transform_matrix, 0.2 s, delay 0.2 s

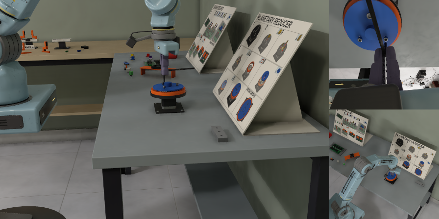R 561 -141 121, 0 0 -100, 20 -98 0, 3. Camera 469 -1267 349, 8 95 -29, 100 -9 -2
matrix: 0.980 0.200 0.003 0.561 0.200 -0.980 -0.003 -0.141 0.002 0.004 -1.000 0.121; gripper: 0.003

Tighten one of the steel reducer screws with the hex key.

matrix: 0.452 0.892 0.004 0.558 0.892 -0.452 0.000 -0.140 0.002 0.004 -1.000 0.123; gripper: 0.000
